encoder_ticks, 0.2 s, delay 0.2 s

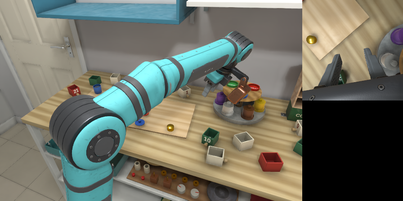R joints 44 6 87 22 87 88, 599 -398 167, 25 27 -93, 73 -68 0, 43. Camera -154 -244 641, 82 10 -57, 8 -100 -6
2544,2122,3038,2297,3036,3050,43

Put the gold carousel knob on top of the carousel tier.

2507,2111,3057,2235,3085,2860,43
